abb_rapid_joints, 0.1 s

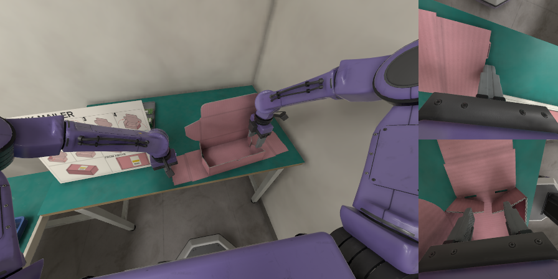R joints 138 23 10 99 -22 -53 -66, 513 -287 880, -1 -1 -100, -99 -16 1, 57. L joints 116 23 42 107 -57 -59 92, 453 115 813, 0 1 -100, -16 99 0, 0. Torso joints 713. Base. Head -9 52. Camera 121 -11 1423, 61 -10 -78, -16 -99 0
T_ROB_R: MoveAbsJ [137.8,22.5,10.5,99.4,-21.5,-52.6,-66.1], vmax, fine, tool0;
T_ROB_R: g_MoveTo 57.1;
T_ROB_L: MoveAbsJ [116.1,23.2,42.1,106.6,-56.8,-58.8,91.9], vmax, fine, tool0;
T_ROB_L: g_MoveTo 0.0;
Set_torso [713.0];
Set_base [0.0,0.0,0.0];
Set_head [-9.2,51.7];

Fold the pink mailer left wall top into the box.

T_ROB_R: MoveAbsJ [136.5,22.8,10.8,98.9,-21.7,-51.6,-66.5], vmax, fine, tool0;
T_ROB_R: g_MoveTo 55.9;
T_ROB_L: MoveAbsJ [118.6,23.3,43.4,106.8,-53.3,-61.1,91.4], vmax, fine, tool0;
